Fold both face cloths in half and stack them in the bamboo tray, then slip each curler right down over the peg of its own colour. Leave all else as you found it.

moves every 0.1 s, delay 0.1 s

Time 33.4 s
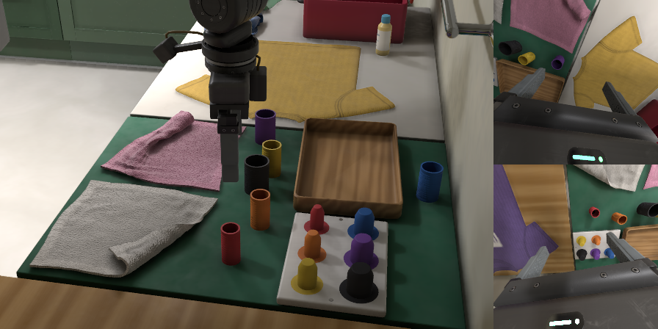C532 R497621449500600500503500600110e447537416 L500621581500600500504500600110e453537617

hold
R499501502500499500500 L500501500500501500500
R498503505500497500493 L499503500500504500493
R495507511501494499500 L497507500500508500500
R492512518501490499493 L495512500500513500486
R489516522501487499500 L494516499500517500500
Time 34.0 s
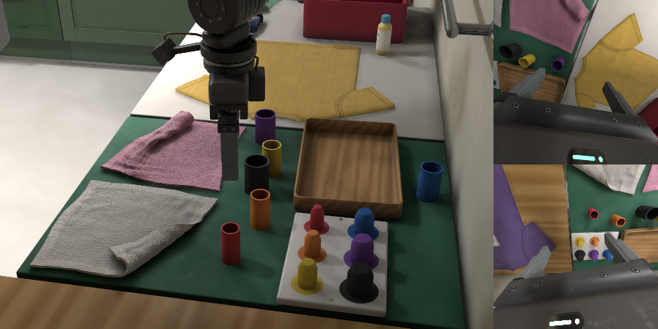C532 R496623451501600500499500600103e447537416 L500623580500600500509500600104e453537618

R488517526501485498494 L494518499500519500494
R487518527502484498500 L494518499500520500500
R487519528502483498493 L493518500500520500493
R487518528502484498500e507506510 L493518499500520500500
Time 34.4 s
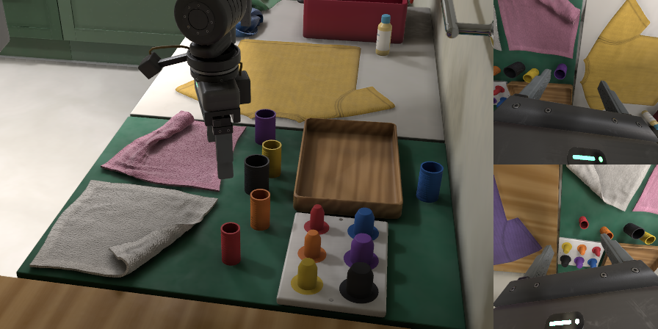C532 R491630461503600502479498598090e449541417 L498630580500600500534500594090e454540619

R487518528501484499494 L494518499500520500494
R487518527501484499500 L494518499500520500500
R487518527502484498493 L494519500500520500493
R487519527502484498500 L493519499500520500500e503514506
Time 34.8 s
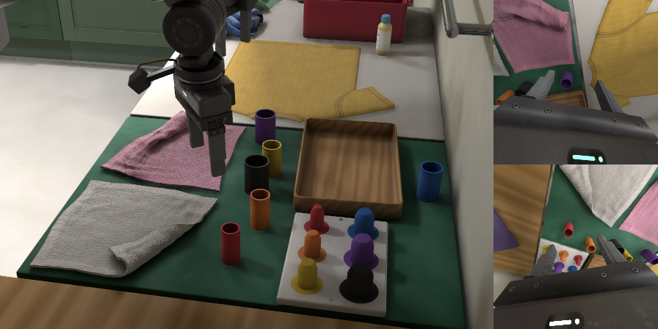C532 R486637473504600504457498590077e453544422 L495637580500600500560500580077e455543620

R487518527502484498494 L493518499500520500494e503517508
R487518527502484499500 L493518499500520500500
R487518528501484499494 L494518499500520500494
R487519528501484498500 L494518499500520500500
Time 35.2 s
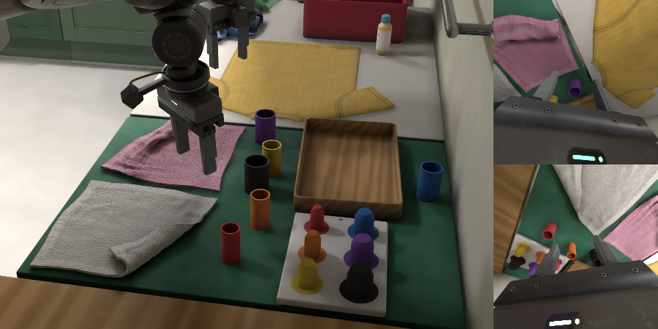C532 R481645484505600508437497578064e456548427 L492645580500600500580500560064e456549622

R487518527502484498493e508511520 L494518499500520500493
R486518527502484498500e507510520 L493519499500520500500
R487518527502484498494e507512522 L493518499500520500494
R487519527502485498500e507513522 L493518500500520500500e502513502
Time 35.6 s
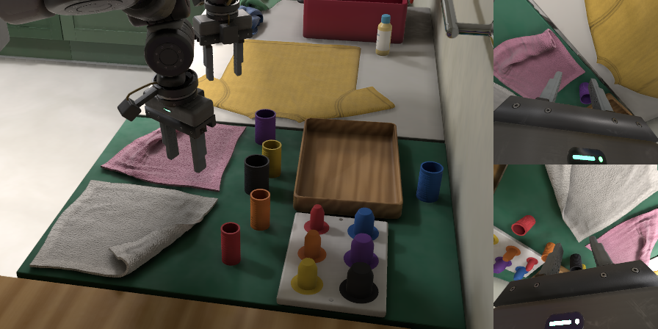C532 R476652495505599511421497561051e460553436 L490653579500600500594500534051e457553622

R487518527502485499494 L494518499500520500494
R486519529501484498500 L494520498500520500500e503517503
R485519532501484498500 L493521497500520500500e503520504
R482518538501485498500 L493523495500519500500
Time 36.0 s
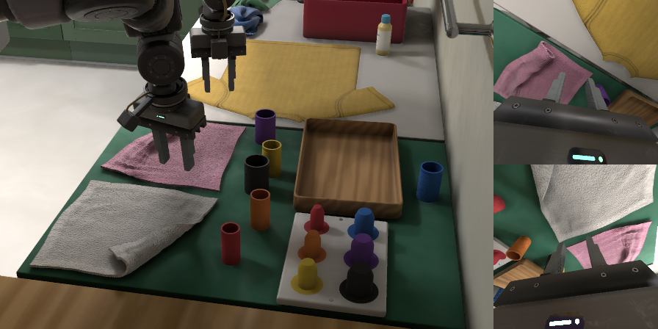C532 R471660507505599514409498542039e462558445 L487660579500600500600500507039e459558622

R479516544501487499500 L494525491500516500500
R480516542501490499500 L495526489500512500500
R485517531501493499500 L496526491500509500500
R491517518501496499500 L495523495
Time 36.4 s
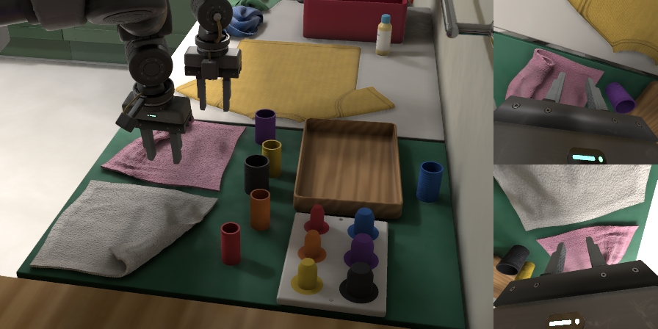C532 R463667524504599516403500524039e464565461 L485670576500600500599500483039e461566620

R496517507e500511510 L492519499500502500500
R499516501 L483512502e497516510
R500513500 L474504505e493513517
R500510500 L472500506e492505519
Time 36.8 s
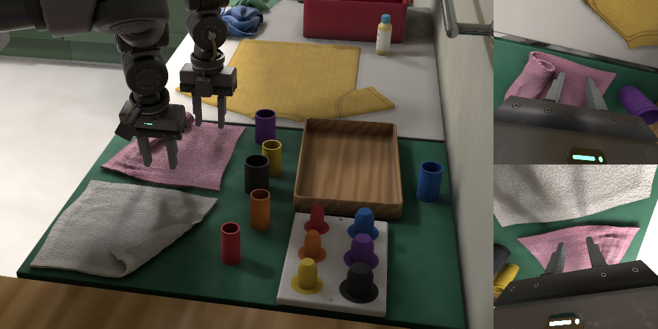C532 R461674528504599517402500521039e464570467 L481678575500600500598500478039e462573620

R500508500 L477499505
R500504499 L486499503
hold
hold
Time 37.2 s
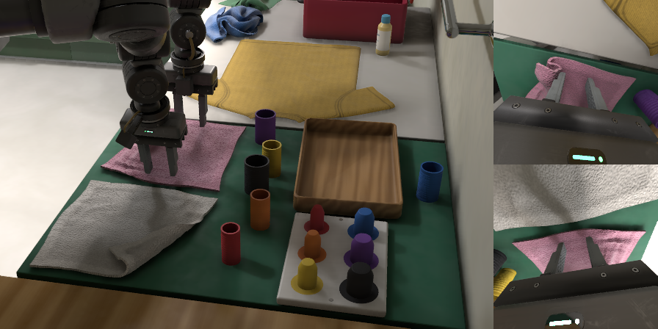C532 R461678528504599517402500521039e464573467 L472678577500600500598500479039e459574626

hold
hold
hold
R499500501 L499500501
R498501503500500501500 L498501503500499500500
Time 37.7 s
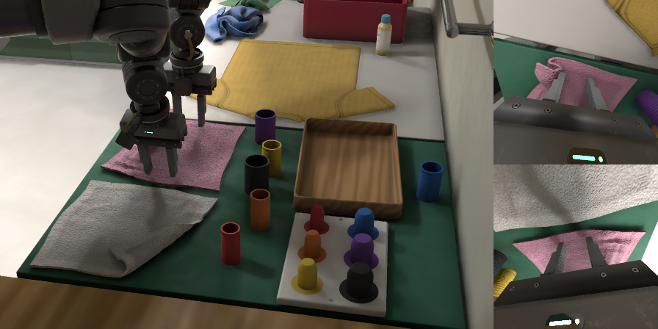C532 R461678528504599517402500521039e464573467 L472678577500600500598500479039e459575626

R498502503 L497502505
R499503501 L497503505
R499506500 L499505503
R500508500 L500507501
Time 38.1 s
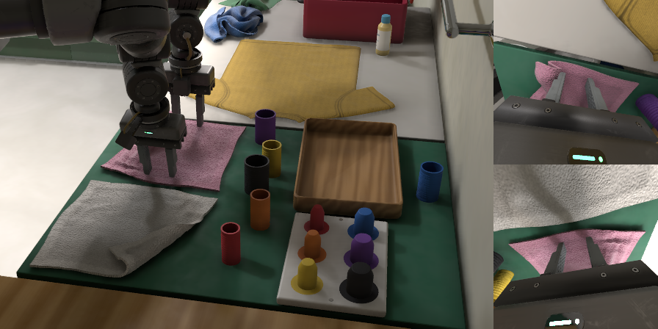C532 R460679529503599517402500521039e464574468 L471679579500600500598500479039e459575627

R500507500 L500507500
R501505500500499500497 L500505500500500500497
R501504500500499500509
R501503500500500500490 L500503500499500500490
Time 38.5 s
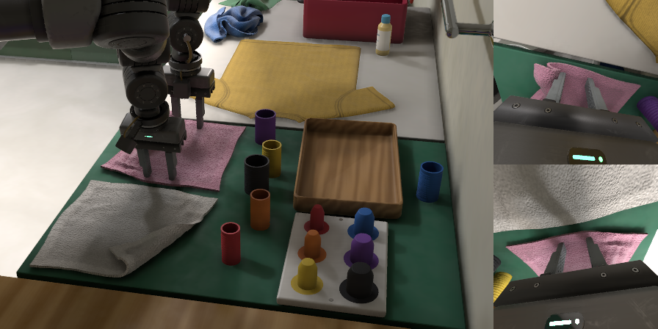C532 R460681529503599517402500520037e464576468 L471681579500600500598500480037e459577627

R500503500500500500490 L500503500499500500490
R500504500500500500490 L499504500500500500490
R500503500500500500490 L499503500500500500490
R501503500500500500490 L500503500500500501490
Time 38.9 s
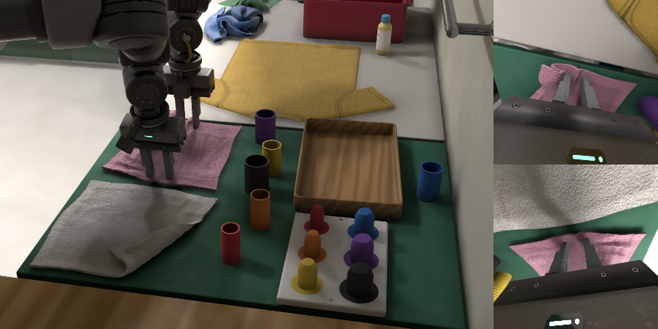C532 R460681529503599517402500520028e464576468 L471681579501600500598499480019e458577628

R501503500500500500490 L500503500500500501491
R501502500500500500490 L500503500500500500494
R501503499500500500493 L500503500500500500494
R501503499500500500495
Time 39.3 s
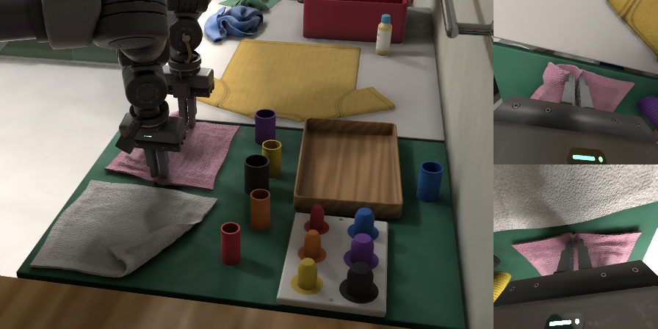C532 R460680529503598517402500520005e464576468 L470681579501600500598499480005e458577628

hold
hold
R503497499 L502497500500500500490
R505489498499501499500 L504489500500500499500
R509475497499501497490 L508475499500500498500
